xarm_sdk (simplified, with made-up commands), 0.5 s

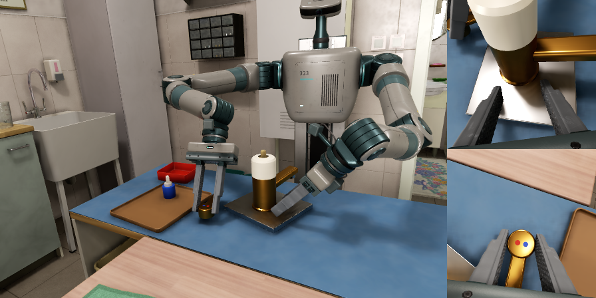R 800 -236 37, 54 1 -84, 1 -100 0, 40. L 730 -54 32, -17 -66 -73, -97 25 0, 57. Base. Camera 1423 53 400, -90 -33 -30, -33 94 -6
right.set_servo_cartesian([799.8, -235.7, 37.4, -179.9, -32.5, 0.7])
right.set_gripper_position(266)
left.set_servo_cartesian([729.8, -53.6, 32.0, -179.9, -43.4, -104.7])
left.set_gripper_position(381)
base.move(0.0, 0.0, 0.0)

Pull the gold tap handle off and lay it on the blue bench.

right.set_servo_cartesian([801.1, -237.3, 18.8, -179.7, -32.5, 1.3])
right.set_gripper_position(200)
left.set_servo_cartesian([729.4, -55.0, 16.0, -179.8, -42.4, -104.8])
left.set_gripper_position(382)
